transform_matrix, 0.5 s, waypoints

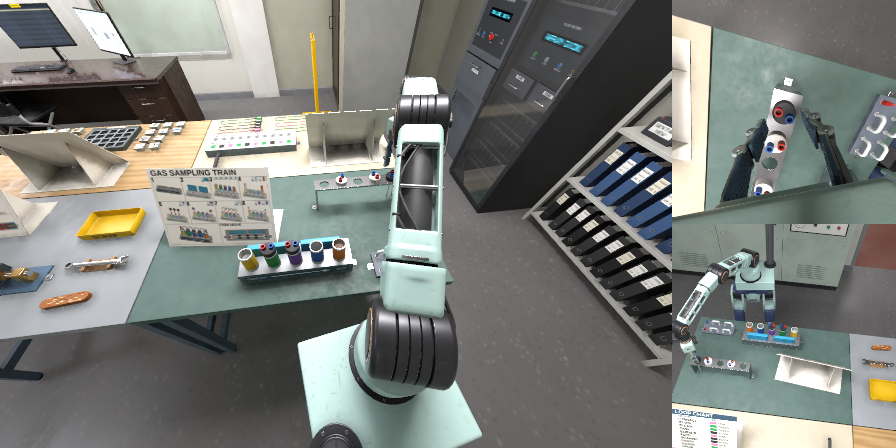R 630 -306 197, 0 0 -100, -93 -36 0, 60. Base. Head -16 52. Camera -8 115 754, 59 -17 -79, -28 -96 0
matrix: 0.356 -0.934 0.000 0.630 -0.934 -0.356 0.002 -0.306 -0.002 -0.001 -1.000 0.197; gripper: 0.060
base: 0.000 0.000 0.000
head: -0.280 0.906

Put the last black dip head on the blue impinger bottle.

matrix: 0.347 -0.938 -0.007 0.631 -0.938 -0.347 0.003 -0.309 -0.005 0.006 -1.000 0.156
head: -0.280 0.905
